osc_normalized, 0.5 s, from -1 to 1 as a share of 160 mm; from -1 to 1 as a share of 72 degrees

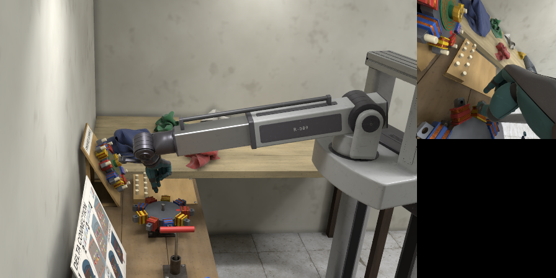R 610 -316 106, -15 10 -98, -54 -84 -1, 9, tips 15 28 122, 15 67 123, 6 36 87, -9 31 78, -19 32 70. Base. Camera 1131 1182 986, -39 -83 -40, -91 40 7

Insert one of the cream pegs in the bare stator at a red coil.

[0.083, -0.435, -0.245, 0.029, 0.053, 0.146, 0.80, 0.000, 0.000, 0.000, 0.000, 0.000, 0.000, 0.000, 0.000, 0.000, 0.000, 0.000, 0.000, 0.000, 0.000, 0.000, 0.000, 0.000, 0.000]
